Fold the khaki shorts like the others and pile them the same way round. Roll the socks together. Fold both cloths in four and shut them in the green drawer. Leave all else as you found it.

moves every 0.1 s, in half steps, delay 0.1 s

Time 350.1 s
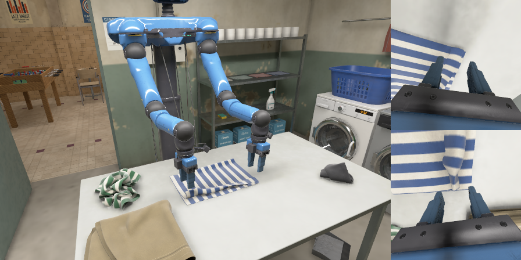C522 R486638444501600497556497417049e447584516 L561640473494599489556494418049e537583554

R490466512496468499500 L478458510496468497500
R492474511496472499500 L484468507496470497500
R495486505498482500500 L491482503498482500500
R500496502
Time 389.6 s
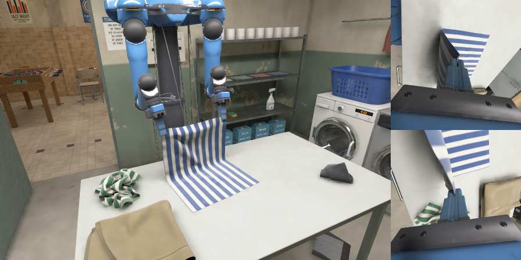C522 R461600477523595479547470417002e424584555 L530600520508595469552470420002e521583607

R523518459511498504500 L525516460509502506500
R523514463509500504500 L525512464507502505500
R522510465507500505500 L522510465507500505500
R522510465507498505500 L522510465507500505500
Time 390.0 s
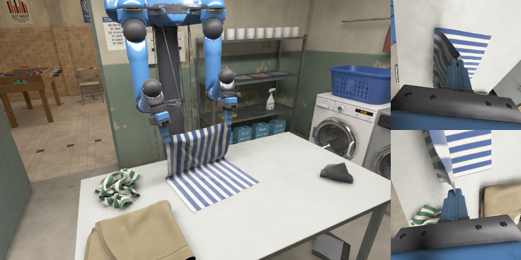C522 R466605468520597488549479415002e428582543 L536603511502597476553479418002e523583595

R523512463507498505500 L520514465507502505500
R523518461506500503500 L523518463508502503500
R523522461506500503500 L523524461508500503500
R523524463507498505500 L523526461508500503500
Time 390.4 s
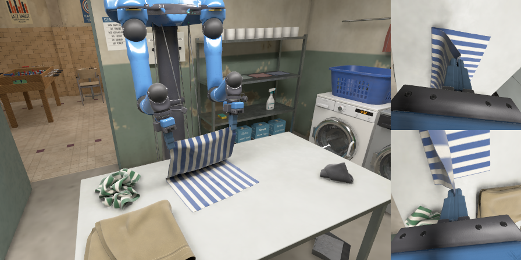C522 R471608460516598493550486415002e433580532 L541607503498598482553486416002e525582584

R520522469507498505500 L520524469508500503500
R514518476506500503500 L514520478505500505500
R508508489 L508510489
hold
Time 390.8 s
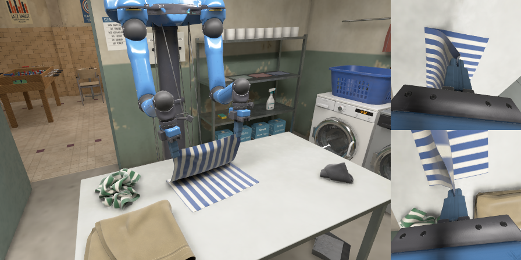C522 R476613453513599499551493415002e437577524 L545612495495599488553493416002e528580576

R498498502500500500500
R498498502 L498498502
L498500500502500500500
hold
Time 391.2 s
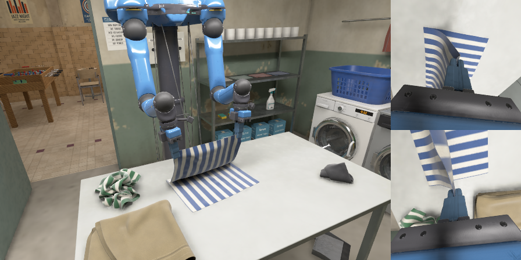C522 R476613453513599499551493414002e437576524 L545613495495599488553492416002e528580575

R502500498
R503500496
R500500498
L500498502
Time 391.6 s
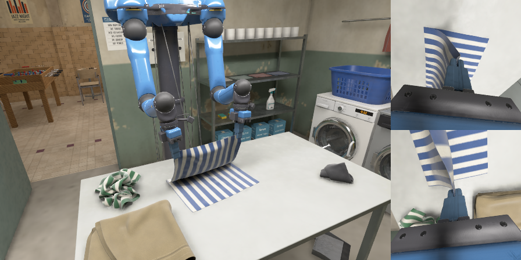C522 R476613452512599499551493414002e438576523 L545613495494599489553493416002e528580575

hold
hold
R500502500 L502502498
R505510493504500501500 L506512491502502502500
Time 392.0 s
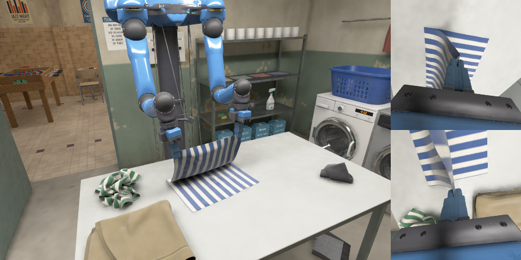C522 R476613452513599499551493414002e438576523 L545613495495599489553493416002e529580575

R511522484506498503500 L511522484504502503500
R514530476506498503500 L514530478505500505500
R515534472506500501500 L517536475503500505500
R515536472506500501500 L519538475503500505500
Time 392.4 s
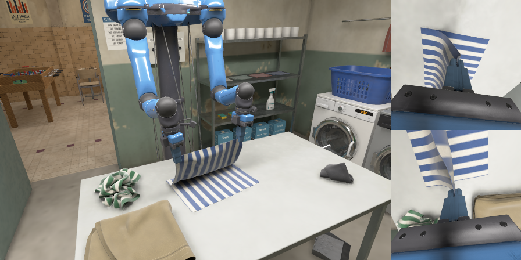C522 R478618449511599503552497415002e440574519 L547617492492599491553497415002e530579571

R515536474504500501500 L517538475504500503500
R514538476502500500500 L514540476
R512540478 L514540476500500500500
R512542480 L516542477
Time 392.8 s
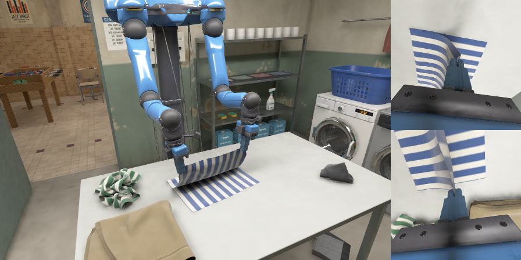C522 R481627443510599507552500415002e443570512 L551626486490599494553500415002e533576565

R511542482 L516542478
R511534484 L513536482
R508526487 L509526485
R503514492 L503512492
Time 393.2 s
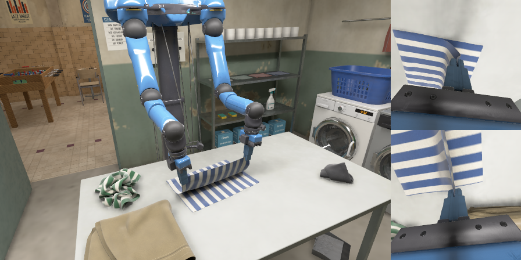C522 R484636439510599507552500415002e445566507 L554636481489599494553500415002e535574561

hold
hold
L500498502
hold
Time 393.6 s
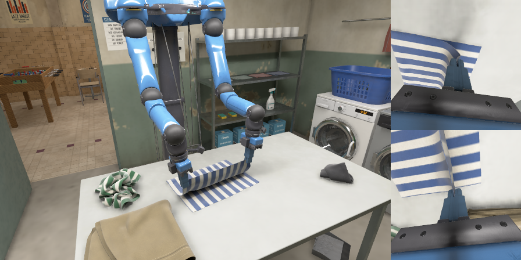C522 R484638438510599506552500415002e446565506 L555637480490599493553500415002e535573559

hold
L502502498
hold
hold
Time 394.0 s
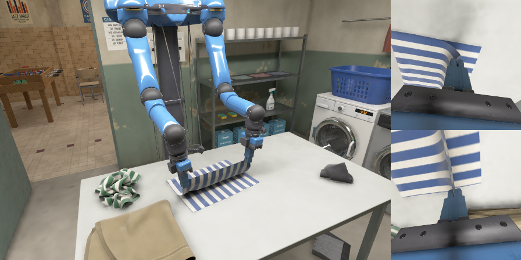C522 R484638438510599506552500415002e446565506 L555638480490599494553500415002e535573559

L500498500
hold
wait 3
R500498500 L500498500
Re500512502 Le500512500
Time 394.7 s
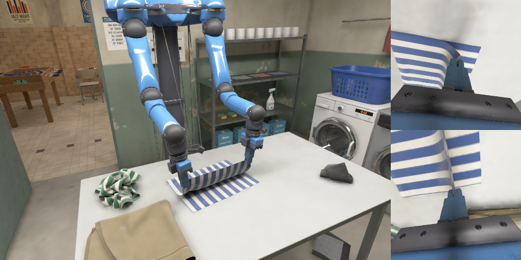C522 R484638438510599506552500415002e446565506 L555638480490599494553500415002e536573559

Re499524504 Le500522500
Re499530504 Le500526502
Re500530502 Le500528500
R500498500e500534502 Le500532500
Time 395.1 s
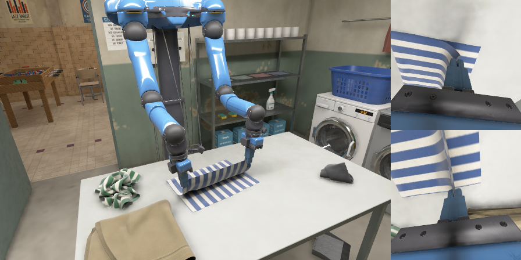C522 R484637438510599506552500415002e446569506 L555637480490599493553500415002e535577559

Re500538502 Le500536498
Re500540502 Le500538498
Re500540500 Le503538496
Re500540498 Le503538494
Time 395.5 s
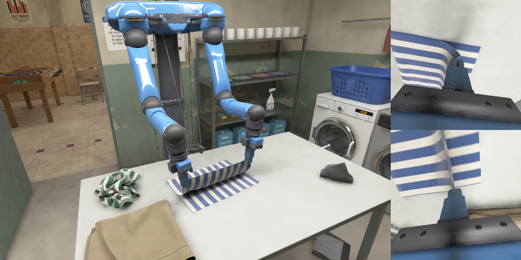C522 R484637438510599506552500415002e445578507 L555638480490599493553500415002e535585559

Re502540498 Le503538494
Re503538496 Le503536492
Re503536496 Le503534492
Re503532496 Le503532492
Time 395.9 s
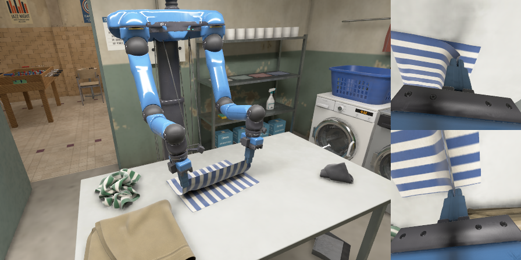C522 R484637438510599506552500415002e445587507 L555637480490599493553500415002e536593558

Re503530494 Le503530492
R500500500e503526496 Le503526492
Re503520496 Le503520494
R500500502e503516496 Le503516496
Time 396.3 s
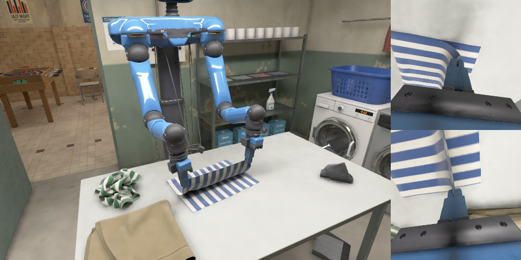C522 R484637438510599506552500415002e446594506 L555637480490599493553500415002e536600557

Re500512498
R500502500 L500502500
hold
hold
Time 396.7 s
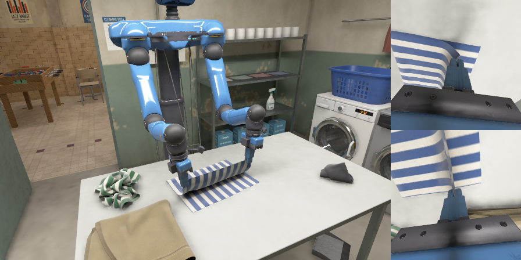C522 R484637438510599506552500415002e446596505 L555637480490599494553500415002e537603556

L500500502
hold
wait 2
R503508496501500504500 L503508494504500501500
R506518489503500507500 L508520487506502499500
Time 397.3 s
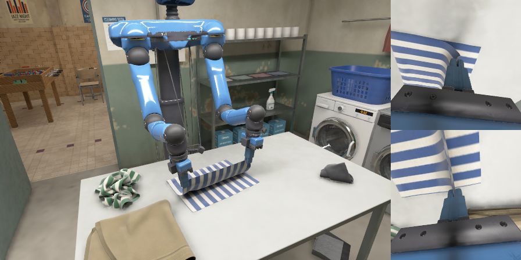C522 R484638438510599506552500415002e446596505 L555638480490599494553500415002e537603556

R509526483503498507500 L511526482508502499500
R512530480503498509500 L511530482508500499500
R513532482503500509500 L511532482506500499500
R511530484503500507500 L511530482506502499500
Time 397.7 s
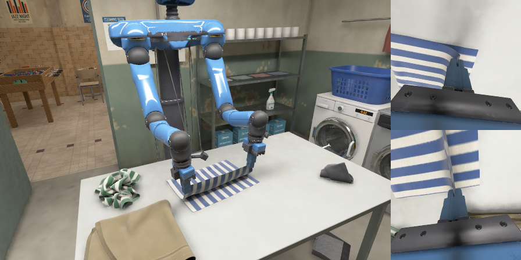C522 R486643434505599509553505415002e449592501 L557643476490599500552505415002e538599551

R511532484503500507500 L511532484510502500500
R511532484505500509500 L509532483510500502500
R509530485506500509500 L508530487510500502500
R506524489505498507500 L508524491510500502500
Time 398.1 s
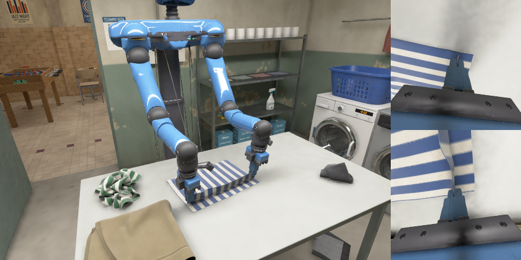C522 R489651431498599512552512415002e454583494 L560651472489599507551511415002e540594544

R503512494503498505500 L503512494506500501500
L500502498
hold
hold
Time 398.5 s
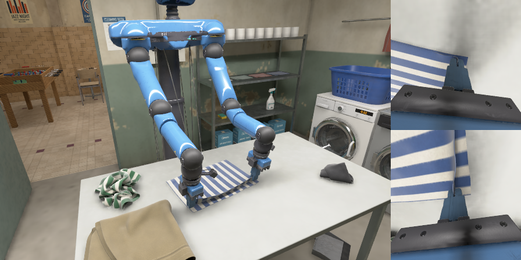C522 R490654429494599515552516416002e458574488 L561654471488599512551516416002e542590540

hold
hold
R500500500500500500518 L500500500500500500518
hold
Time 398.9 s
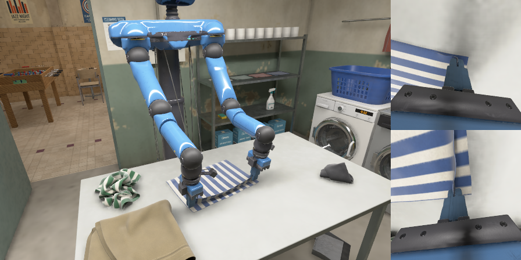C522 R490654429494599515552516416002e458574489 L561654471489599511551516416002e542590540

hold
hold
hold
hold
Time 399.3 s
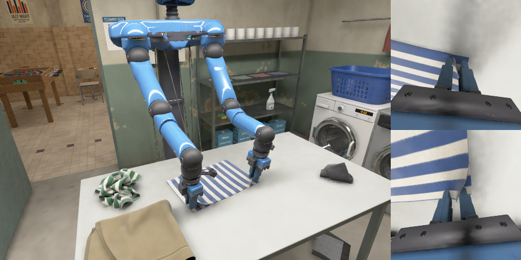C522 R490654429495599515552516416020e458575489 L561654471489599511551516416020e542590540

R500500500500500500520 L500500500500500500520
R503500496496500497500 L503500496496500497500
R506498491489502494518 L508498491489500494518
R509496485483502491500 L511496486485500491500
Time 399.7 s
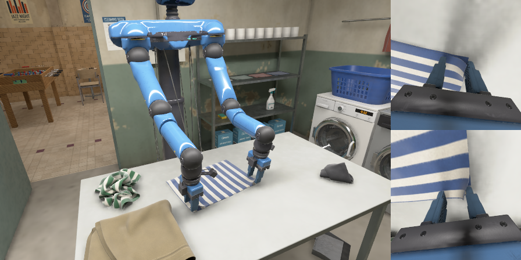C522 R490654428495599514552514416040e457575489 L561654470489599510551514415040e542590540

R514496480482500489504 L512496480482498489504
R514498478482500489500 L512496478480498488500
R514498478482502489500 L514498478482500489500
R509498485485500491500 L511498484487500492500
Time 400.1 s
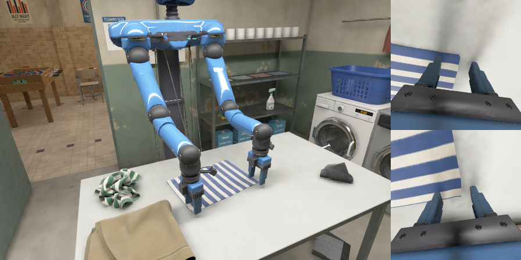C522 R493653424503600501552499415056e455583494 L563653466497600497553499415056e540594544

R503498494 L503498492493500495500
hold
L500500502
hold
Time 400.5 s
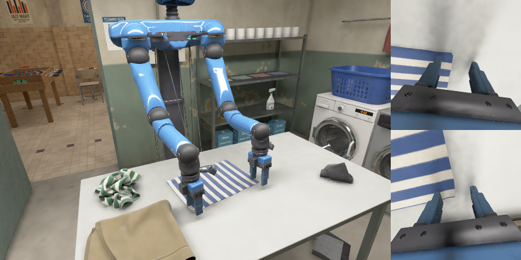C522 R494653422507600494552491415056e454586496 L565653464502600490552491415056e539595546

hold
hold
R500500502
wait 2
R500496502501502496497 L500494502498500502497
R496470509499502486500 L492470511487498506500
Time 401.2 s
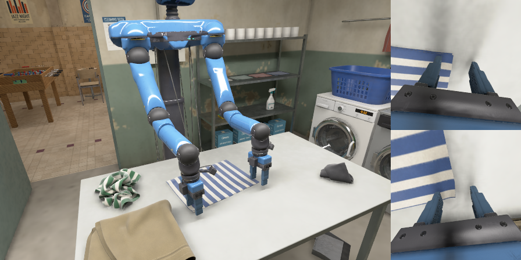C522 R494653422507600494552491415056e454586497 L565653464501600490552491415056e539596546

R491444519496500477500 L484444522476498508500
R481446527495488483500 L478452533479506502500
R474466534492474497500 L477474539489514496500
R471480537493468505500 L477488539492518490500
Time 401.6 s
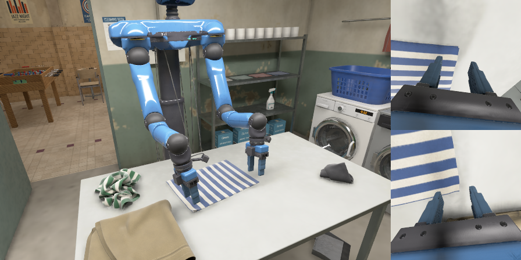C522 R491643427519598492555482419053e447594503 L561644470499597477550481416053e537602556

R469486539493466507500 L477494539494520491500
R466488543493466507500 L474496542494518491500
R463490548493468507500 L474496544494518491500
R463490550493468507500 L472496544494518491497
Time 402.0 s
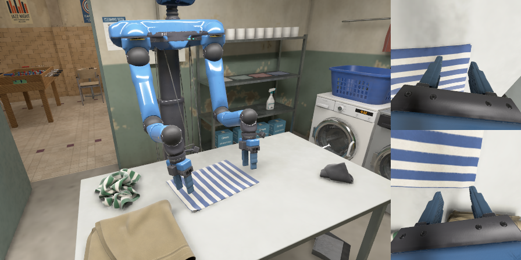C522 R484640436517598490575480437053e443601512 L556643479502596471536472411053e532609567

R463492550493466507500 L470496543494518491500
R463494548493466507500 L470496543494518491500
R463496546493468505500 L472498542494518491500
R466498543493468503500 L472500542493518493500
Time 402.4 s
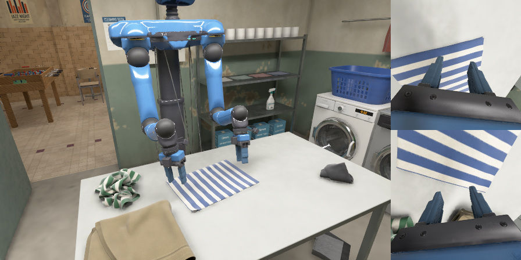C522 R475638447515598488589481459053e438607522 L550642488505594466521465409050e527613580

R466500541493466503500 L470500541491518494500
R466502543494466501500 L468502543490516498500
R468504545496466499500 L466504545492516501500
R466504545496466497500 L464506544492516501500
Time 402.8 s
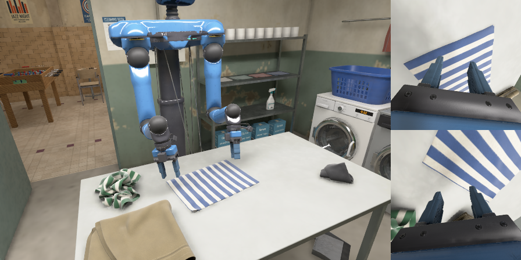C522 R468639457518598487597480485053e432612532 L543642498503591459508459409050e523615594

R466504545494466497500 L464508544492516501497
R466506543494466497500 L463510546492516501497
R466506543496466499497 L464510544492516501500
R468506541496468499500 L464508542491516503500
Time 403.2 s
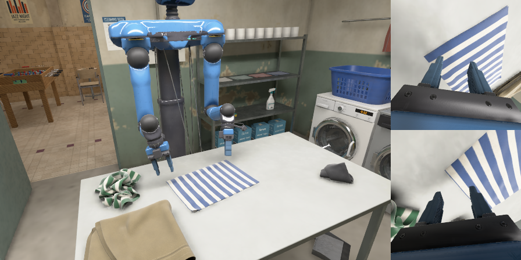C522 R460640467523597489597478512053e427614543 L535644508497588453496453412050e520615609

R471506537494468497500 L466508541491516503500
R474506534494466497500 L471510536492516501500
R476506530496466497500 L474508530490516500500
R479504525496466497500 L477506524490516500500
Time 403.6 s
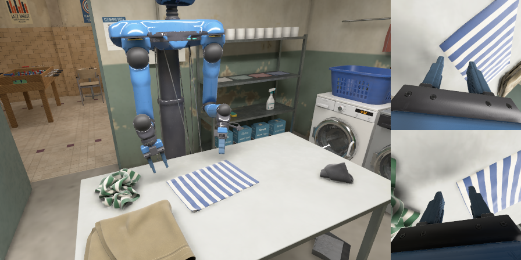C522 R454641475528596491590477538050e424615552 L527646517490585448486447416047e517612622

R484502520494468499500 L482504519492516501500
R492502511496480499500 L490502512
hold
hold
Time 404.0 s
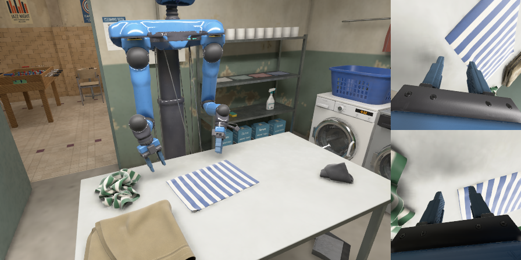C522 R451642478531595494581477555050e423615556 L524647520486582445479443421047e515610630

L500500498
hold
R500492500 L500492500
R500480502e500482498 L500480500e498482500
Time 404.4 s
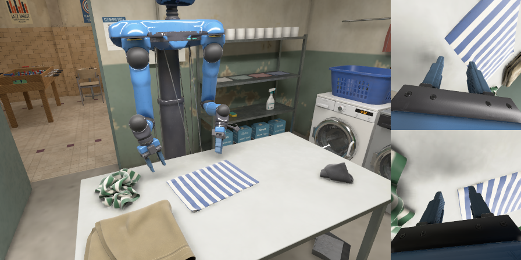C522 R451642478531595494581477554050e423615556 L524646520485582445479443420047e515610630

R500466500e500464500 L500468500e498464502
R500456500e500456500 L500456500e498456502
R500448500e501458496 L500448502e500458500
R500448500e501460496 L500450500e500460500
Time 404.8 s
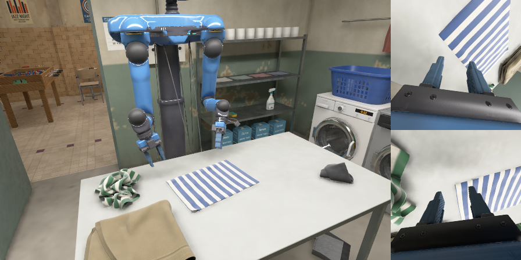C522 R451633478531595494581477554050e423609555 L524638520485582445479443421047e515604629

R500458500e500460498 L500458500e500460500
R500462500e500460500 L500460500e498460502
R500462500e500460500 L500460500e498460502
R500460500e500460500 L500460500e500460500
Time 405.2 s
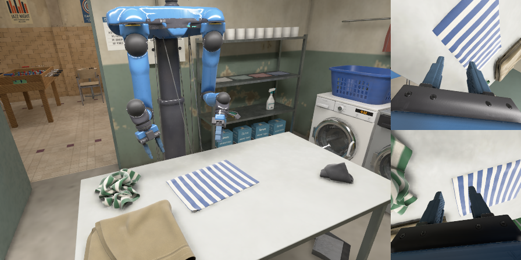C522 R451623478531595494581477554050e423600555 L524628520485582445479443420047e515595629

R500458500e500460500 L500460500e500460500
R500458500e500460500 L500458500e500460502
R500460500e500460500 L500460500e500460502
R500466500e500460502 L500466500e498460502
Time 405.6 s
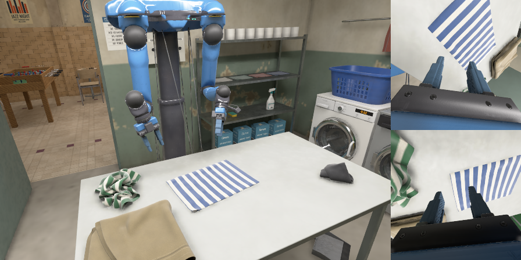C522 R451614478531595494581477554050e423591555 L524619520486582445479443421047e515586629

R500476500e499462506 L500476500e497460504
R500488502 L500488500
hold
hold
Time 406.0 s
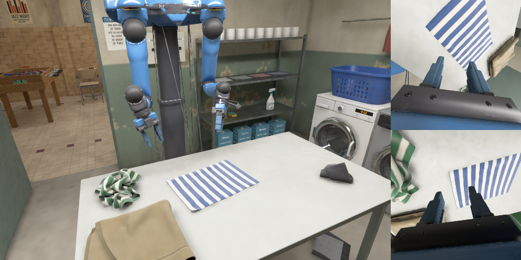C522 R451610479531595494581477554050e423583556 L524615520485582445479443420047e515578630

hold
hold
hold
B500497500
B499492500
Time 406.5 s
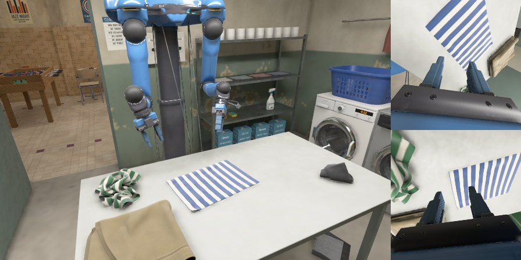C522 R451610478531595494581477554050e423584556 L524615520485582445479443420047e515578629

B497486500
B496480500
B496474500
B495469500
